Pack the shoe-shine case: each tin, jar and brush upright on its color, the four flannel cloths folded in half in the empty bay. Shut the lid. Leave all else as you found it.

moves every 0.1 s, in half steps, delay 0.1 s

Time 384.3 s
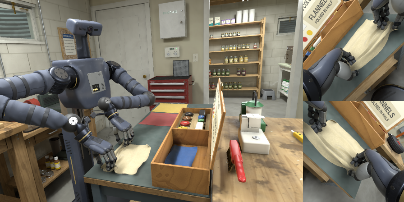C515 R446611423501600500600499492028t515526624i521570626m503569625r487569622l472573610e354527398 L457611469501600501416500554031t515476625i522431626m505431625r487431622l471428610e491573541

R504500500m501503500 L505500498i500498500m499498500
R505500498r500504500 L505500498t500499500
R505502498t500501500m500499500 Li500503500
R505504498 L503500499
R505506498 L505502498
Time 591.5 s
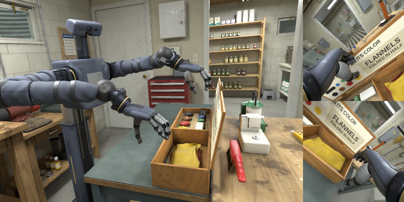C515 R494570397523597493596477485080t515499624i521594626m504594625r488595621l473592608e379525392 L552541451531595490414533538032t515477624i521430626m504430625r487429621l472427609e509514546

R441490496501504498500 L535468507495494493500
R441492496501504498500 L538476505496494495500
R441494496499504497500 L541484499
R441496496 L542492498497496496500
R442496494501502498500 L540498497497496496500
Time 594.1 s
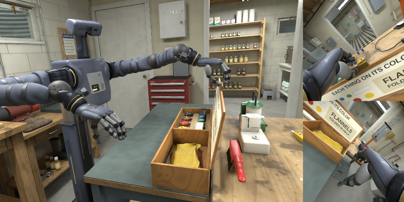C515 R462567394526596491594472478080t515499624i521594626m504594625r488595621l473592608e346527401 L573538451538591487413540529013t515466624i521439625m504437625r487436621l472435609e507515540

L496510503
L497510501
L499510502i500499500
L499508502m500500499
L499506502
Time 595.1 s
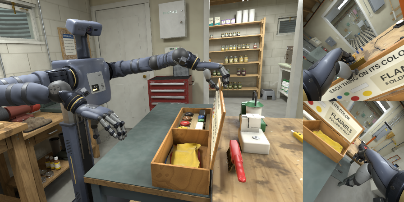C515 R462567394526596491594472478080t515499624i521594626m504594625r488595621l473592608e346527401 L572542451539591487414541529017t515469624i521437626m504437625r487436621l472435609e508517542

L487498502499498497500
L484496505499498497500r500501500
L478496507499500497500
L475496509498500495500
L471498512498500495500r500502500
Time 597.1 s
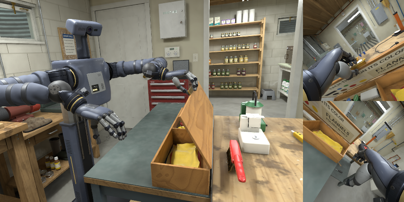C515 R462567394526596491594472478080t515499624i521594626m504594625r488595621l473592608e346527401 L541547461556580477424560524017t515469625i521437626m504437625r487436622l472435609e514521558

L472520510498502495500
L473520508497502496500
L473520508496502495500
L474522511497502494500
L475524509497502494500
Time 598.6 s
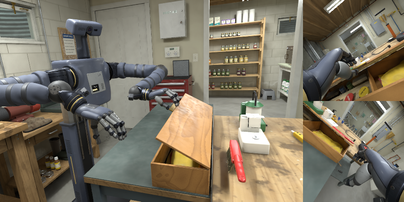C515 R462567394526596491594472478080t515499624i521594626m504594625r488595621l473592608e346527401 L522567467565568465437574524018t515470625i521437626m504437625r487436622l472435609e514535559

L492516502499502497500
L494510503499502497500t500497499
L496508503
hold
hold
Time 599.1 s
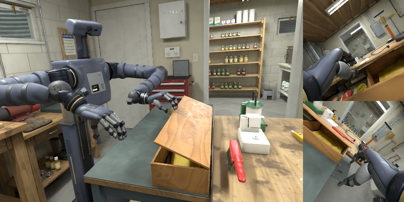C515 R462567394526596491594472478080t515499624i521594626m504594625r488595621l473592608e346527401 L521570468566566464438575524017t515469624i521437626m504437625r487436622l472435609e514536559

hold
L496500503501502498500t500498500
L495502504
L495506504501502498500
L494512503499504497500
L493518505
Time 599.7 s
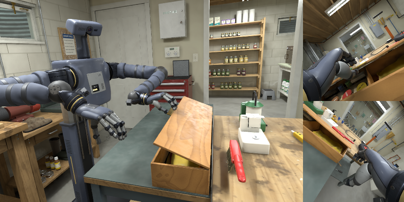C515 R462567394526596491594472478080t515499624i521594626m504594625r488595621l473592608e346527401 L520571468566565463440576526017t515469624i521437626m504437625r487436622l472435609e514536559

L491520504499504497500
L491522504498504495500
L491526504498504495500
L492526502498504495500e497512496
L494526503500504496500e497508494
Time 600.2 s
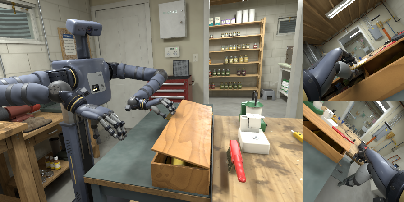C515 R462567394526596491594472478080t515499624i521594626m504594625r488595621l473592608e346527401 L518577469567562460444578527017t515469624i521437626m504437625r487436622l472435609e513540559

L494524503500504496500
L495524502500504496500
L496520503500504496500
L496518503500504496500
L498518504499504497500
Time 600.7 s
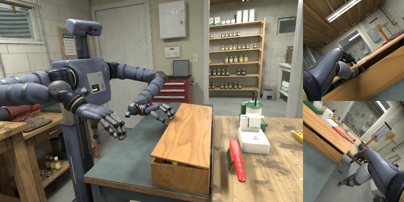C515 R462567394526596491594472478080t515499624i521594626m504594625r488595621l473592608e346527401 L517584469568559457449581529017t515469624i521437626m504437625r487436622l472435609e512543559

L499516502499502497500
L499512502499502497500
L499510502501502498500
L499510502501502498500
L500508500e500498496
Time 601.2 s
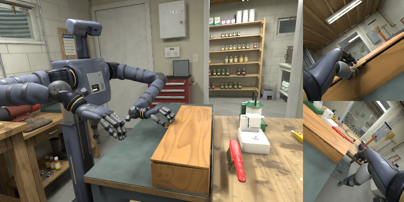C515 R462567394526596491594472478080t515499624i521594626m504594625r488595621l473592608e346527401 L516588470569557455451582530017t515469625i521437626m504437625r487436622l472435609e512546559

L500506500501502498500
L499504502
L499504502
L500504500
L500504500499500497500
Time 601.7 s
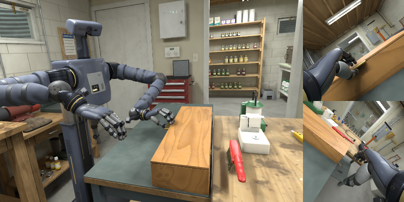C515 R462567394526596491594472478080t515499624i521594626m504594625r488595621l473592608e346527401 L516590470569556455453583531017t515469624i521437626m504437625r487436622l472435609e512546559

L499504502
L499504502500502500500
Lt500501500
hold
Lt500502500
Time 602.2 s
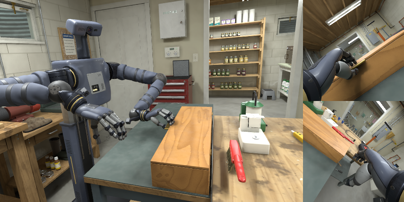C515 R462567394526596491594472478080t515499624i521594626m504594625r488595621l473592608e346527401 L516590470569556454454583531017t515469624i521437626m504437625r487436622l472435609e511547559

Lt500505500i500496499m500496500r500496500l500496500
L495498502t500513500i500488499m500488500r500490500l500488500
L489498503t500520500i500480500m500482500r500483500l499482500
L481498506t500525500i500475500m500478500r500477500l499477499e496514503
L473498508500498500500t500521500i500480500m500481501r500482501l500481497e494528508
L467498512m500486500r500486500e494524503
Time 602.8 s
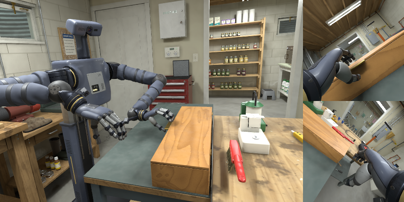C515 R462567394526596491594472478080t515499624i521594626m504594625r488595621l473592608e346527401 L513590471569556454454583531062t515492625i521414625m504416625r487415622l471411609e511548559

L462494511e497504489
L463488510503500504500e500490484
L467482507505500507500
L475476505511500513500
L483472502517500518500
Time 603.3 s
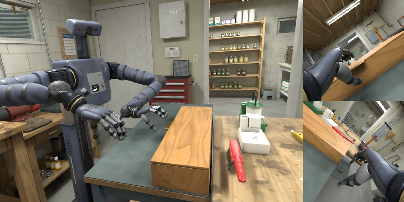C515 R462567394526596491594472478080t515499624i521594626m504594625r488595621l473592608e346527401 L503586473566562457449579534080t515501624i521406625m504406625r487406622l473408608e511549557

L486468501520500522500
L484464500519500524500e508468502
L484460500520500522500e506466497
L484460500520500522500e506466497
L484462500518500521500
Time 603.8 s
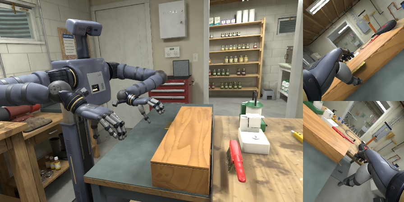C515 R462567394526596491594472478080t515499624i521594626m504594625r488595621l473592608e346527401 L498577474551581471434558548080t515501624i521406625m504405625r487405622l473408608e513540558

L485460499518500521500
L485462499519500524500
L485462499519500524500
L486468501516502520500
L488472501514502516500
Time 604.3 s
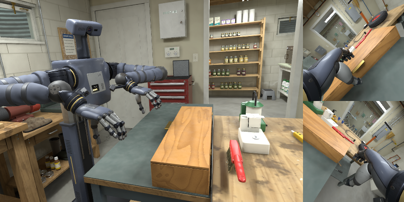C515 R462567394526596491594472478080t515499624i521594626m504594625r488595621l473592608e346527401 L493568474532594486425534556080t515501624i521406625m504405625r487405622l473408608e513534556

L493478501510500510500e498482490
L496486500508500506500e499486493
Le498490495
L498498499
hold
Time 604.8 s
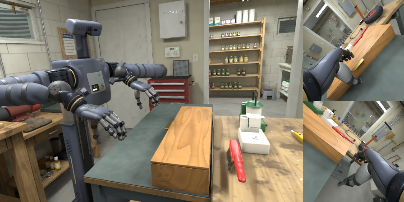C515 R462567394526596491594472478080t515499624i521594626m504594625r488595621l473592608e346527401 L492565475527596492423526558080t515501624i521406625m504405625r487405622l473408608e513531554

hold
hold
hold
hold
hold
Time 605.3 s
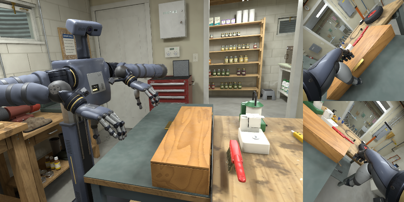C515 R462567394526596491594472478080t515499624i521594626m504594625r488595621l473592608e346527401 L491564475527596492423526558080t515501624i521406625m504405625r487405622l473408608e513531554

hold
hold
hold
hold
hold
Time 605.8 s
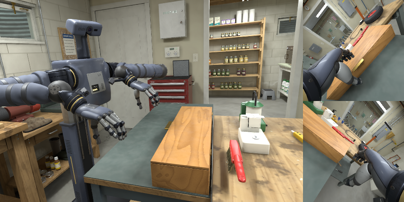C515 R462567394526596491594472478080t515499624i521594626m504594625r488595621l473592608e346527401 L491564475527596492423527558080t515501624i521406625m504405625r487405622l473408608e513531554

done
